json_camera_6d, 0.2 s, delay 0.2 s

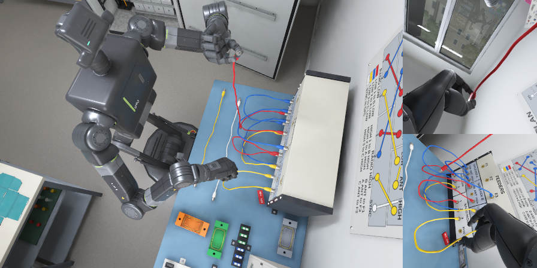R 110 156 930, 52 52 68, 75 -66 -7, 15, tips 15 26 124, 15 68 125, 6 44 74, -10 40 66, -22 39 60. L 84 -196 608, 57 46 -69, 73 -67 15, 2, tips 13 -35 124, 16 -59 126, 6 -45 64, -10 -43 57, -22 -42 52. Base. Camera 1150, -12 -34 -93
{"right": {"position": [0.110, 0.156, 0.930], "rotation": [-0.410, -0.548, 0.729, 0.750, -0.657, -0.073], "gripper": 0.015, "thumb": [0.015, 0.026, 0.124], "index": [0.015, 0.068, 0.125], "middle": [0.006, 0.044, 0.074], "ring": [-0.010, 0.040, 0.066], "little": [-0.022, 0.039, 0.060]}, "left": {"position": [0.084, -0.196, 0.608], "rotation": [0.389, 0.585, 0.712, 0.727, -0.670, 0.153], "gripper": 0.002, "thumb": [0.013, -0.035, 0.124], "index": [0.016, -0.059, 0.126], "middle": [0.006, -0.045, 0.064], "ring": [-0.010, -0.043, 0.057], "little": [-0.022, -0.042, 0.052]}, "base": [0.000, 0.000, 0.000]}

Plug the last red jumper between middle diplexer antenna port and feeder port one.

{"right": {"position": [0.111, 0.131, 0.952], "rotation": [-0.335, -0.772, 0.539, 0.842, -0.503, -0.197], "gripper": 0.015, "thumb": [0.015, 0.026, 0.124], "index": [0.015, 0.068, 0.125], "middle": [0.006, 0.044, 0.074], "ring": [-0.010, 0.040, 0.066], "little": [-0.021, 0.039, 0.060]}, "left": {"position": [0.084, -0.196, 0.608], "rotation": [0.389, 0.585, 0.712, 0.727, -0.669, 0.152], "gripper": 0.000, "thumb": [0.014, -0.042, 0.122], "index": [0.017, -0.052, 0.123], "middle": [0.006, -0.045, 0.064], "ring": [-0.010, -0.043, 0.056], "little": [-0.022, -0.042, 0.052]}, "base": [0.000, 0.000, 0.000]}
